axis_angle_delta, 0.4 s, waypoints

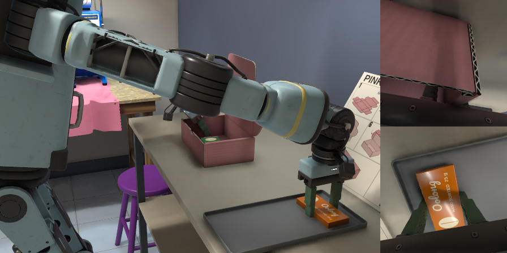R 575 -434 17, 0 -1 -100, -100 -2 0, 54. L 512 114 24, 51 -2 -86, 4 100 0, 17. Base. Camera 33 -1086 494, 31 89 -33, 94 -34 -1

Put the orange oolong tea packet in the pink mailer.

right position: -0.8 1.8 6.7; rotation: 0.05 0.97 0.23 0.1; gripper: 4.9
left position: 0.1 0.1 -0.8; rotation: 0.15 -0.97 0.17 1.1; gripper: 1.6
base: 0.0 0.0 0.0
